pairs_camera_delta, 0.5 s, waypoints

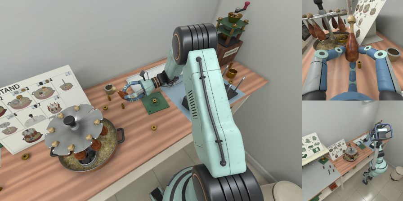R -126 -26 715, -91 42 -7, -20 -27 94, 37, tips 0 -27 146, 21 12 146, -24 14 146. Base. Head -32 52. Camera 670, 0 -62 -79

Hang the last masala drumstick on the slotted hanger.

position x=-65 y=+59 z=-56 rotation rx=-1.0 ry=-17.8 rz=-1.0 grip=-14 thumb thumb_x=+0 thumb_y=+12 thumb_z=-4 index index_x=-16 index_y=-10 index_z=-8 middle middle_x=+16 middle_y=-9 middle_z=-7 | base forward=+0 left=+0 turn_left=+0.0
